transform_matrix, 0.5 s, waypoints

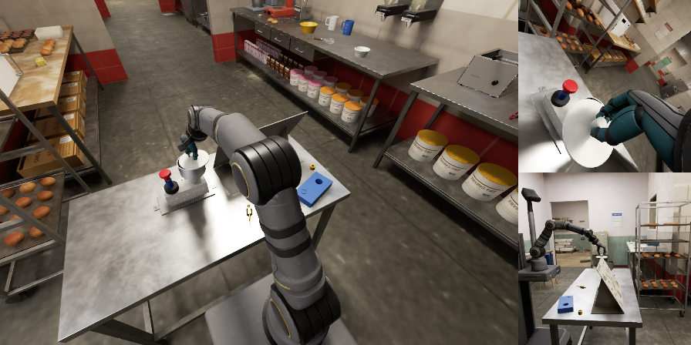R 606 61 1057, -1 0 -100, 96 28 -1, 13, tips 14 25 104, 20 52 105, 5 50 105. Base. Head -28 46. Camera 11 121 1551, 61 -33 -72, -47 -88 0
matrix: -0.278 0.960 -0.014 0.606 0.961 0.278 -0.002 0.061 0.002 -0.014 -1.000 1.057; gripper: 0.013; thumb: 0.014 0.025 0.104; index: 0.020 0.052 0.105; middle: 0.005 0.050 0.105
base: 0.000 0.000 0.000
head: -0.492 0.810

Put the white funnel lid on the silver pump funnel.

matrix: -0.344 0.939 -0.002 0.660 0.939 0.344 0.000 0.072 0.001 -0.002 -1.000 1.033; gripper: 0.000; thumb: 0.013 0.041 0.099; index: 0.019 0.045 0.102; middle: 0.005 0.041 0.101
